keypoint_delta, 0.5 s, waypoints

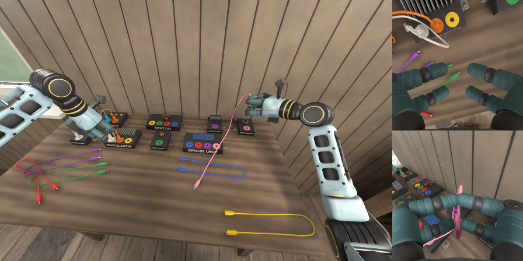R 195 301 489, -60 27 75, 79 10 60, 0, tips 19 -5 109, 19 6 109, -19 10 106, -19 -11 106. L -338 382 381, 7 99 16, 91 0 -41, 21, tips 19 19 109, 19 -19 109, -19 -19 109, -19 19 109. Base. Camera 528, 0 68 74, 100 0 0

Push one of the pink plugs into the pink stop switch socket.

R532622570527482526530478522t500516483i500476472m500480480r500521480 L500500500495500502504500498t500500500i500500500m500500499r500500500 B500500500
